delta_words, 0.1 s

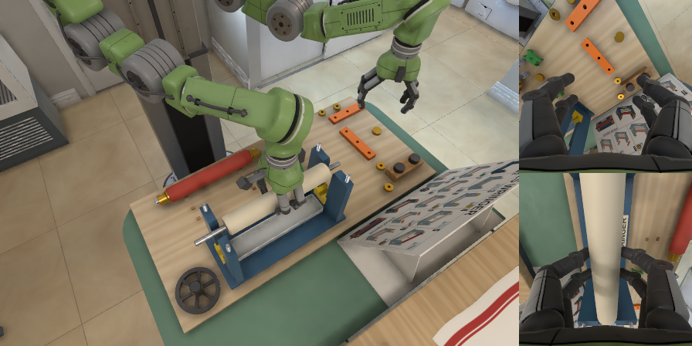R 26 607 337, -1 100 1, -52 -1 85, 37, tips 18 -27 146, 18 27 146, -18 27 146, -18 -27 146. L 308 588 605, 0 100 0, 98 0 -18, 89, tips 18 52 146, 18 -53 147, -18 -52 146, -18 53 147. Base. Camera 800, -2 83 55, 100 3 0

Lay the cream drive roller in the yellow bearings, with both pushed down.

R left 1 down 41 tipaway 0 close 15t500517495i500474490m500472489r500528489 L right 0 open 1t500500500i500499500m500500500r500500500 B500500500
